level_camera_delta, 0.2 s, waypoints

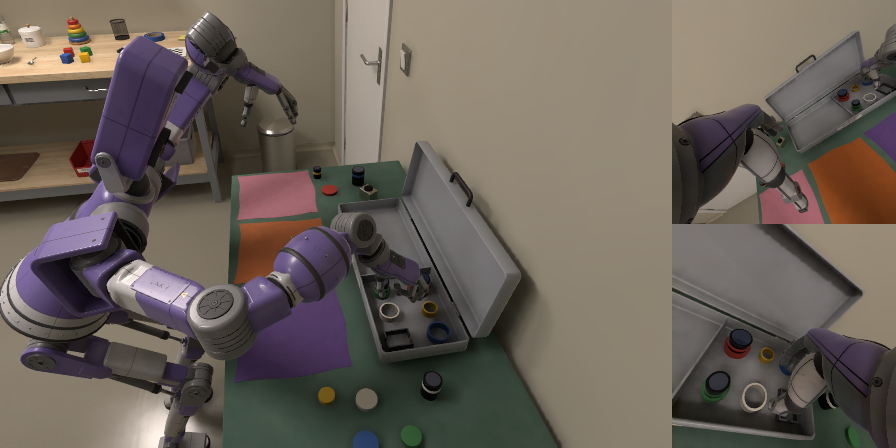R 139 712 612, 0 100 1, 100 0 -8, 52, tips 15 13 124, 24 80 126, 6 81 126, -10 40 66. L -163 446 926, 0 100 0, -98 0 -17, 96, tips 15 12 123, 21 -106 124, 4 -106 125, -13 -107 122. Base. Camera 1613, 0 64 77, 100 0 0

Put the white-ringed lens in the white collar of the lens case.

R514500453500506500501t500499500i500500500m500500500r500500500 L500501500 B500500500
